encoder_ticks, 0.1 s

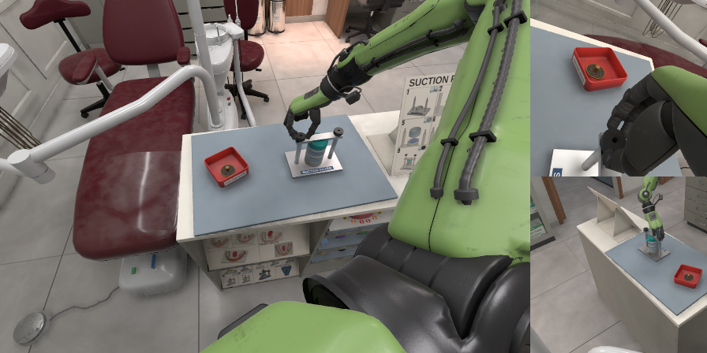R joints -46 125 89 37 92, 481 -381 154, -11 6 -99, 68 73 -4, 21, tips 15 28 124, 24 64 125, 6 63 124, -10 43 56. Torso joints 680. Base. Camera 112 -39 626, 50 -30 -81, -52 -86 0
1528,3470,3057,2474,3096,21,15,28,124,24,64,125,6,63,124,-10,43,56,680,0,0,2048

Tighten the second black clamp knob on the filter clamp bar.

1518,3498,3049,2510,2959,26,15,25,124,24,68,125,6,67,124,-11,43,56,680,0,0,2048
